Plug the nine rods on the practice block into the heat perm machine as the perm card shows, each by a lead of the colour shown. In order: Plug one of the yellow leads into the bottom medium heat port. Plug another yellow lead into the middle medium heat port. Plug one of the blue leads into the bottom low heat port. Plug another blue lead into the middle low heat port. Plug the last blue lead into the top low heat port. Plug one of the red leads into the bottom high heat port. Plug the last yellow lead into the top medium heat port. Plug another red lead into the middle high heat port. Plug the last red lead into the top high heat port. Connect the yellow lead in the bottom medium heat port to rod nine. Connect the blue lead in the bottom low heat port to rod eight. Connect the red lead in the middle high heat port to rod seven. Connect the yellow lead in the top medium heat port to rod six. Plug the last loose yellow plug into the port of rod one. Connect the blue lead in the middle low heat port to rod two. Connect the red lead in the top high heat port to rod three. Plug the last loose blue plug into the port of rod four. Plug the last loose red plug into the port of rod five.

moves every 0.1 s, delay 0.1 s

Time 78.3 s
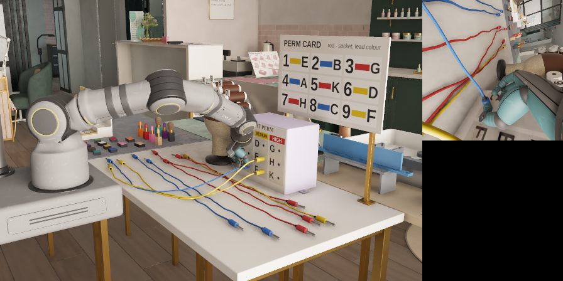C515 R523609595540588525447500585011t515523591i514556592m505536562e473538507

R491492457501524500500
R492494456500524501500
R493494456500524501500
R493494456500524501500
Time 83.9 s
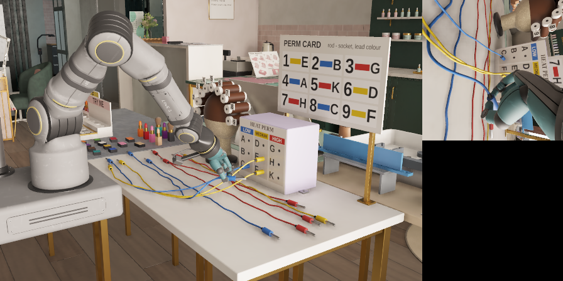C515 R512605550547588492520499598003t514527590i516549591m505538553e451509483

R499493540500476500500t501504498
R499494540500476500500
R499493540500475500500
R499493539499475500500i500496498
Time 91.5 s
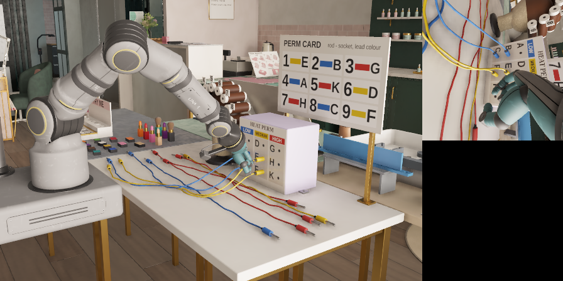C515 R527603550547588494517498599011t515523590i515557592m505536562e457513488

R506507450500524500500
R506507451500524500500
R507508450500524500500e492495495
R507508451500524500500
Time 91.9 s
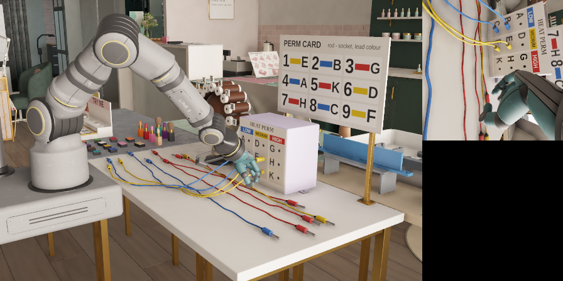C515 R529606534544588481543498590011t515523590i515557592m505536562e453510486

R507509451500524500500
R507508451500525500500
R506508452500524499500e498501495
R506508453500523499500e499505490
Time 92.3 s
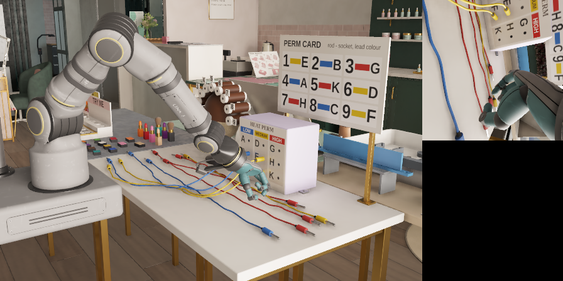C515 R532609515536588469568497573011t515523590i515557592m505536562e452509484

R505508458500521500500e499507486
R505506465500517500500e500508487
R503504477500512500500e500506490
R502502487
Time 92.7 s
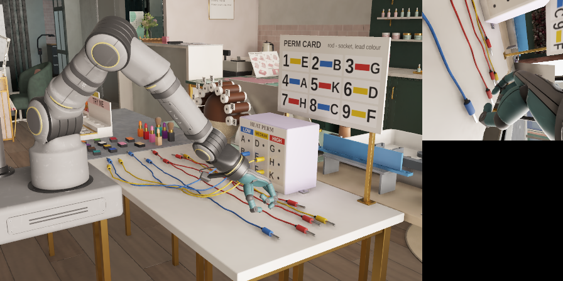C515 R533611503530588463581497558011t515523590i515557592m505536562e451511481

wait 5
R500500501
hold
hold
R500512501500501500500e505511492
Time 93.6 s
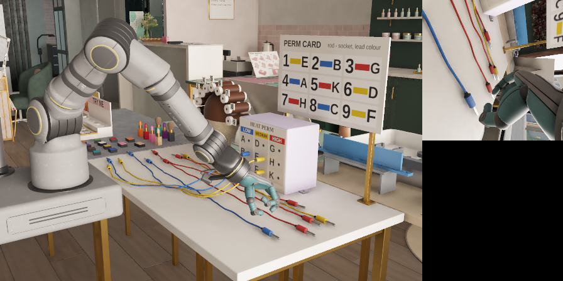C515 R533611501529588462583497555011t515523590i515557592m505536562e451512479

R499522502e508522484
R499528501500502500500e510530479
R500526501e508530479
R500522500e505529480
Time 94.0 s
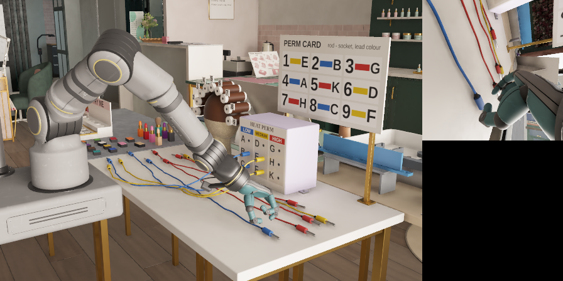C515 R533618502528588462584497554011t515523590i515557592m505536562e454518475

R500520501t500502500i500497500e503527482
R500514500t500504500i500495500e502521487
Rt500504500i500495500
Rt500503500i501495500
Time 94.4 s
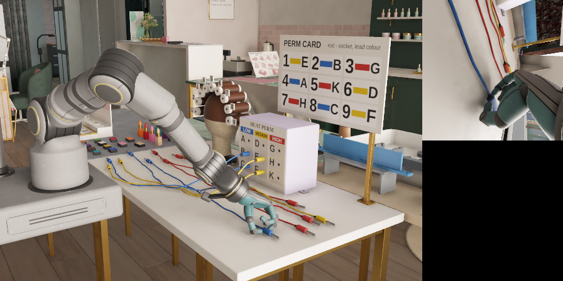C515 R533624502528588462584497554007t515525590i515554592m505536562e455526470

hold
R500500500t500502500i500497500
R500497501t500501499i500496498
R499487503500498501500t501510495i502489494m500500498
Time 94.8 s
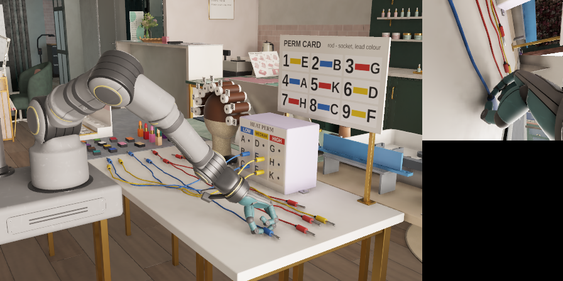C515 R533624502528588462584497554004t514527590i515551592m505536562e455527469

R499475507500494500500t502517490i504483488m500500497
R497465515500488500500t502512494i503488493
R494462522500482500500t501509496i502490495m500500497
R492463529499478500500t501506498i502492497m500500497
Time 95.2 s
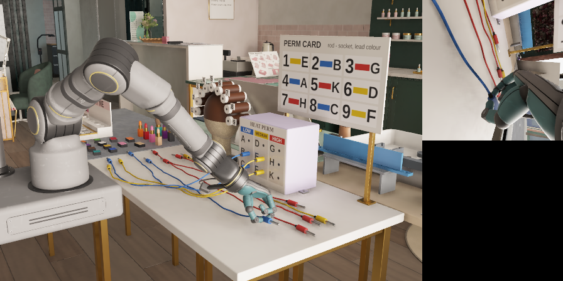C515 R532614506532588465578497563001t515528589i515549591m506536559e451519472

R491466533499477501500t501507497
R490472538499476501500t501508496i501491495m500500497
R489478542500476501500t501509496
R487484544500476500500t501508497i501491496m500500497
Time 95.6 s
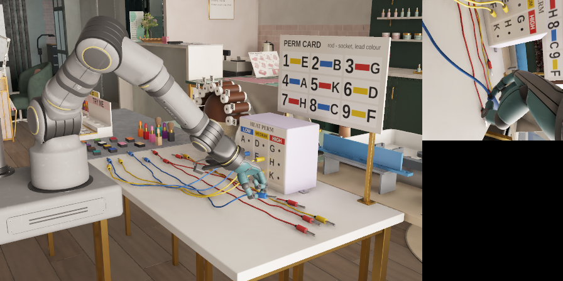C515 R529604518540588474558498581002t515528590i515549591m506536556e447510477

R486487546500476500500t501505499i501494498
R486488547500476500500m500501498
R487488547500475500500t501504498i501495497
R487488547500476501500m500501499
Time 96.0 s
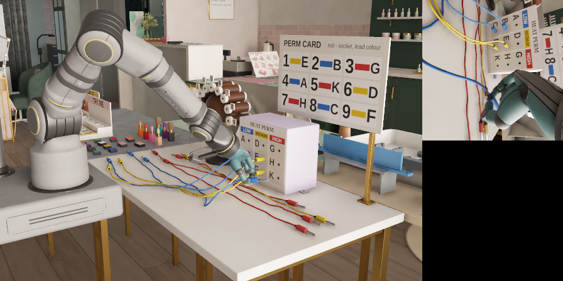C515 R525601531545588484538498593003t515527591i515549592m506537553e447508479

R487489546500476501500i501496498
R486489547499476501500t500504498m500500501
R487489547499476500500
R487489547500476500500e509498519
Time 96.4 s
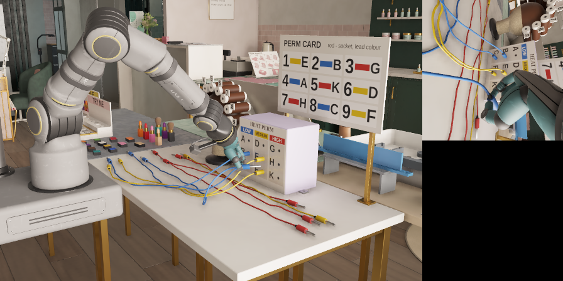C515 R521597547547588496511499599003t515527590i515549592m506537553e449507484

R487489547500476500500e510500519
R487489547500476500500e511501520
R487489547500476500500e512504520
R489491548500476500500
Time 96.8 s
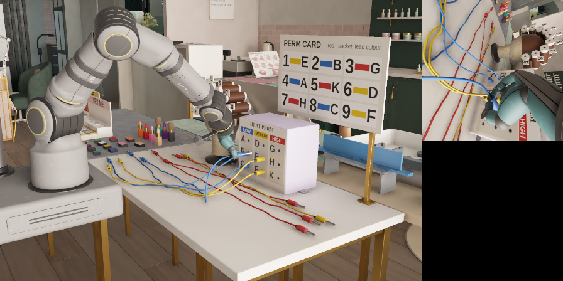C515 R515593565547588510480500598003t514527590i516549592m506537554e453507492

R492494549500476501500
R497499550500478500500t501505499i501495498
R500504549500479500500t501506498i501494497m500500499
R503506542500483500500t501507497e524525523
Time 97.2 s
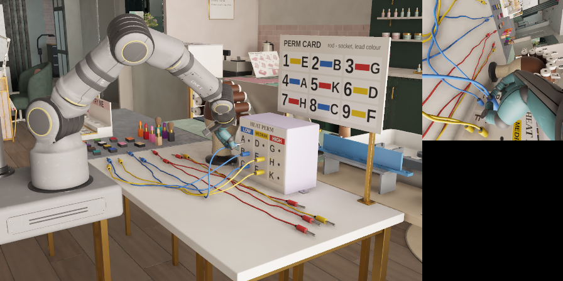C515 R513592579543588520458500591003t514527590i516549592m506537554e457510498

R503506534500486500500t501508497i501493496e520524518
R502504521e513517510
R501502510500496500500t501508497i501492496
hold
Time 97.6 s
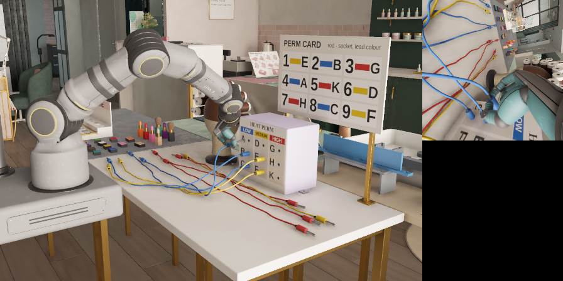C515 R514594590539588526445500583003t515527590i515549592m506537553e465518505

Rt501505498i501494497
Rt501503499i501496498
Rm500500501
hold
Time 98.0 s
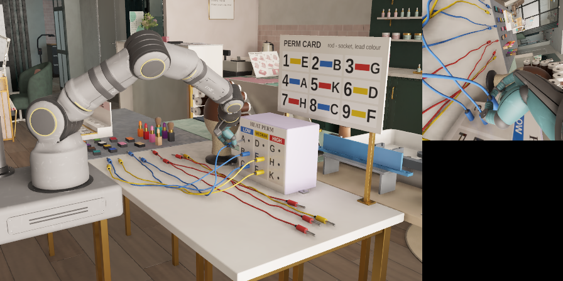C515 R514594591539588526444500583003t515527590i515549592m506537553e465518505

Rm500500502
R501499499
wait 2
R500499500
hold
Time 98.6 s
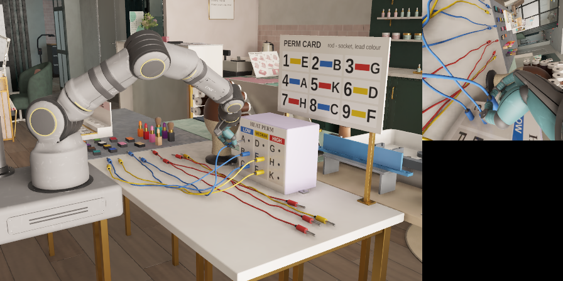C515 R514594590539588526444500583004t515527591i516549592m506537555e465518505

hold
R503501502
R507503504
R509504506e507511504
R509503506500501500500e507511503
R508502506e506510502
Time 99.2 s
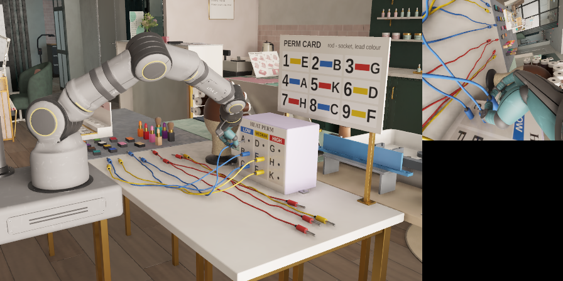C515 R516594591539588526444500583004t515527591i516549592m506537555e466520506

R508500505e505509502
R507500505e505509503
R507500504e504508502
Re503506502
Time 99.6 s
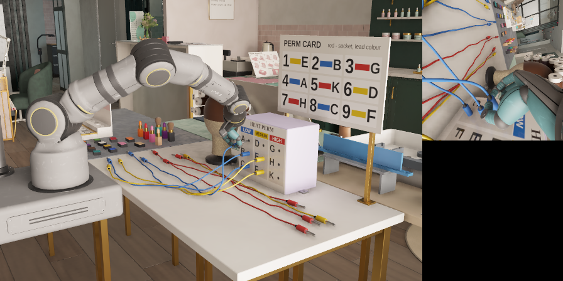C515 R518595593539588526445500584004t515527591i516549592m506537555e468523507

hold
hold
hold
R501495500
